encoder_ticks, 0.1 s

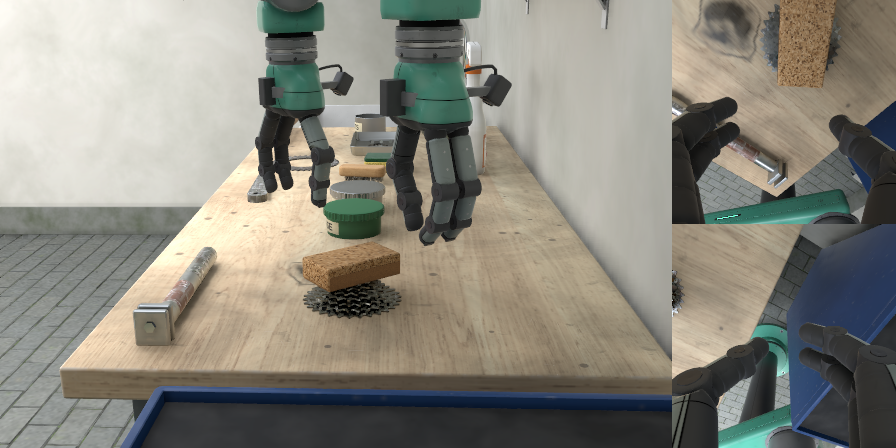R joints 27 5 -1 21 2 27 89, 501 -428 173, 0 0 -100, -43 -90 0, 24, tips 0 -21 146, 12 20 146, -12 20 147. L joints -26 15 -6 8 9 34 109, 590 -191 154, 1 0 -100, -32 -95 0, 76, tips 0 47 145, 12 -46 147, -12 -46 147. Camera -90 -794 379, 75 60 -29, 62 -78 -2
2353,2107,2036,2282,2072,2360,3062,24,0,-21,146,12,20,146,-12,20,147,1749,2222,1975,2135,2151,2435,3290,76,0,47,145,12,-46,147,-12,-46,147

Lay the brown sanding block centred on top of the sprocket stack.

2352,2107,2036,2283,2072,2359,3062,24,0,-21,145,12,19,146,-12,20,147,1749,2222,1975,2136,2151,2437,3289,76,0,47,146,12,-46,147,-12,-46,147
